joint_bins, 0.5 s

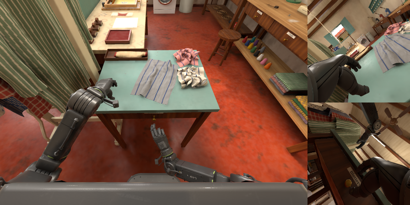R joints 7 23 -73 77 -123 -65 117, 394 -10 710, 96 17 -23, 13 44 89, 44, tips 13 11 104, 20 67 105, 5 68 106, -8 34 56, -18 34 49. L joints 10 32 -18 135 7 -78 36, 490 186 913, 37 -5 -93, -93 0 -37, 50, tips 13 -8 105, 20 -70 105, 5 -71 106, -8 -34 55, -18 -33 50. Torso joints 679. Base. Head 0 54. Camera 125 1 1338, 58 0 -81, 0 -100 0

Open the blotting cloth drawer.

133 123 128 118 127 126 132 135 128 128 128 128 127 128 128 127 128 128 128 128 129 127 129 128 128 128 128 128 128 128 158 128 128 128 128 128 128 128 128 128 128 128 128 128 128 128 128 128 128 128 128 128
